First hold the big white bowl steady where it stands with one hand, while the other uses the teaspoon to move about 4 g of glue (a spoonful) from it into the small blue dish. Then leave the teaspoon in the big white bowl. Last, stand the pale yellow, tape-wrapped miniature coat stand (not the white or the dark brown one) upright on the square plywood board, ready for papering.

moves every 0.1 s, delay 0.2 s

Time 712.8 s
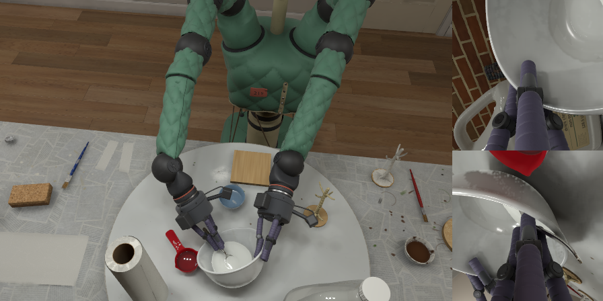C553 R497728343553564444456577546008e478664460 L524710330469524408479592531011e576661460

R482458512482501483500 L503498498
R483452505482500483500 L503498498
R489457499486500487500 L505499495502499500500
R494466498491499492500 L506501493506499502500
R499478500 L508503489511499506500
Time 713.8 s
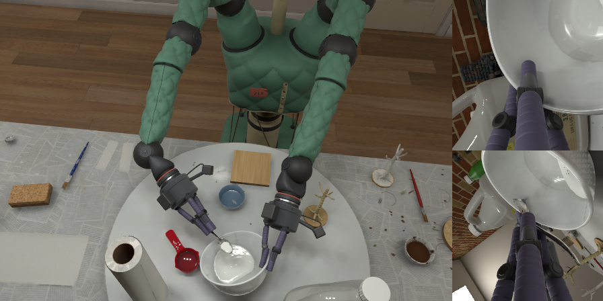C553 R492709346565531431478595523008e471661469 L527712324468537413469583546011e577660455

L503506499510501505500
L502504499508501504500
L502503497507500504500
L502504498507500504500
L503505499507500504500
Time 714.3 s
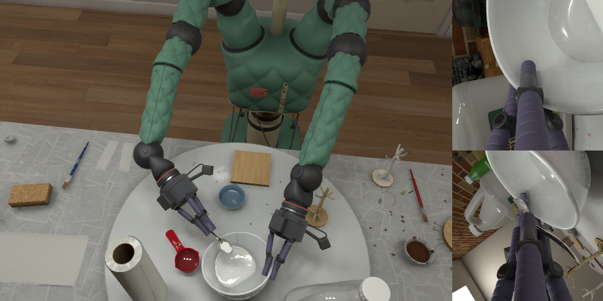C553 R492709346565531431479595523008e471661469 L529715321464547420463572559011e580653446

L504508498511500506500
L506512496515500508500
L508513494516500508500
L508511494514499507500
hold
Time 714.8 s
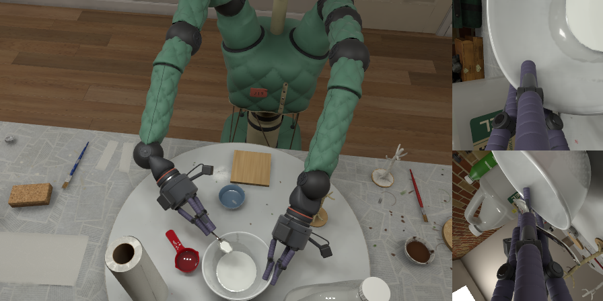C553 R492709346565531431479595523008e471661469 L529719319459556428457558569011e581654442

L504502500504499502500
hold
hold
hold
hold
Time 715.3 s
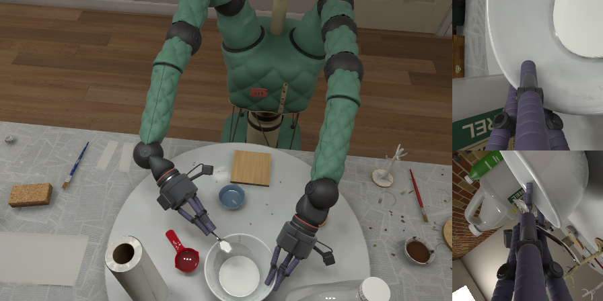C553 R492709346565531431479595523008e471661469 L531722317456560433454548574011e580663440

R501498505
R501499510
R502500518
R502501526
R503502535
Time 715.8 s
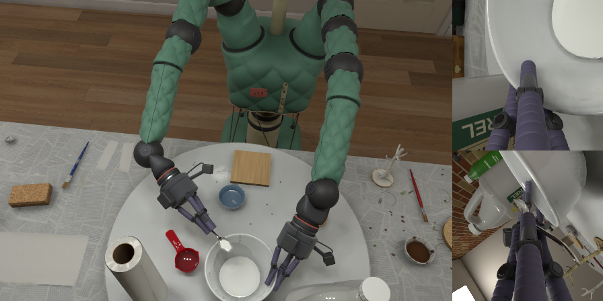C553 R492709347565531431479595523008e471660470 L531722317456560434454548575011e580664440

R503504541499499499500
R504507546
R504510548
R504512548
R504515548
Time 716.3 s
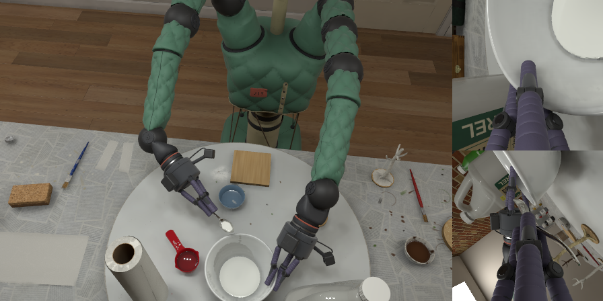C553 R492711361566530431479595522008e470654480 L531722317456560434454548574011e580664440

R504519546501499501500
R505521545
R504521544502500501500
R504520542502500502500
R503517537504500503500e498490516
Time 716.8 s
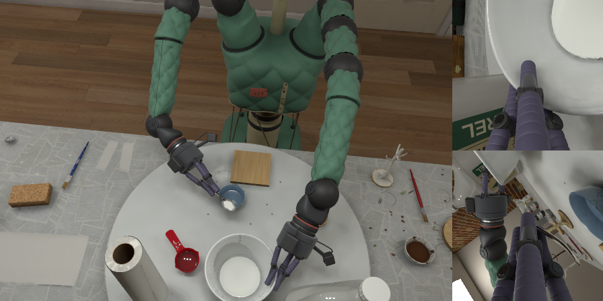C553 R494718380566531431478595522008e469650492 L531722317456560433454548574011e580664440

R503514532506499506500e496483510
R503508524509499509500e496475505
R503503517512499511500e498471502
R503497510515499514500
R503493505517500516500
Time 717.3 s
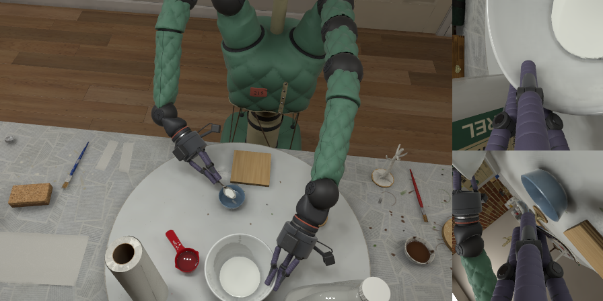C553 R495725393563540434472591529008e468644499 L531722317456560433454548574011e580664440

R503490501518500518500
R504488499518500518500
R504488497519500518500
R505487495519500518500
R506488494519500519500
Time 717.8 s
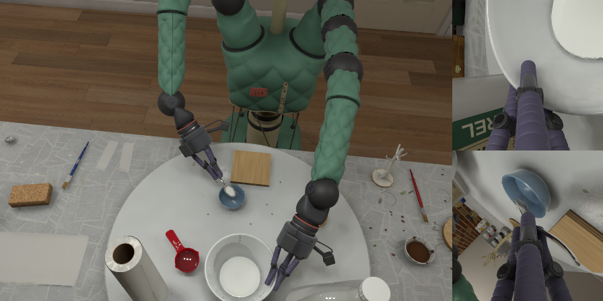C553 R496723394551567447454574549008e470630498 L531722317456560433454548574011e580664440

R506488494518500519500
R506489494518500519500
R506490494517501518500
R505491494515501516500
R504493495513501513500
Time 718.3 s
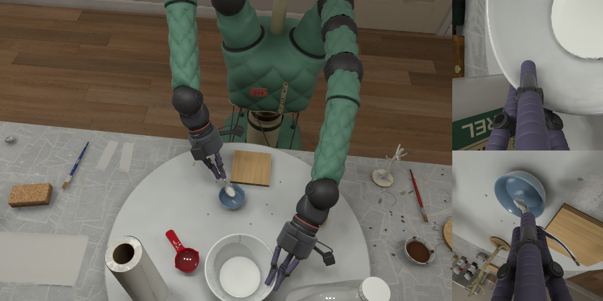C553 R498718392532589467438546564008e474621489 L531722317456560434454548574011e580664440

R503494497509501510500
R502496498506500507500
hold
R501497500502500502500
hold
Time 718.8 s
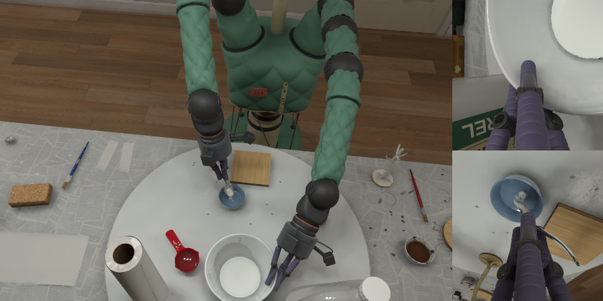C553 R500717390518597481433526570008e480622482 L531722317456560434454548574011e580664440

hold
hold
hold
hold
hold
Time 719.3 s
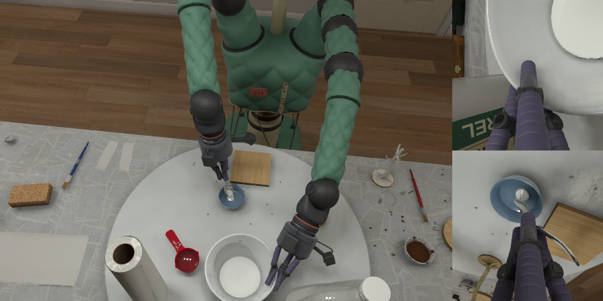C553 R500716390517597482433524570008e481622481 L531722317456560434454548574011e580664440

hold
hold
hold
hold
hold
